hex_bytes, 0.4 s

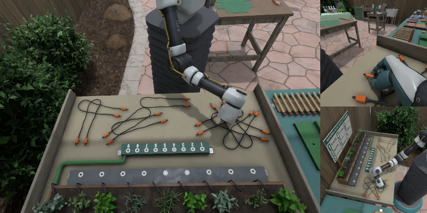R 319 739 509, -18 82 55, 95 1 30, 2, tips 16 35 124, 16 59 125, 6 44 71, -10 40 63, -21 40 56. Base. Camera 758, -4 83 56, 100 4 0

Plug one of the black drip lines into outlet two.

81D6CD63383F62E914FFF80279482E7F28708308018037D28017FF7DE7FA7FE7ED800800800
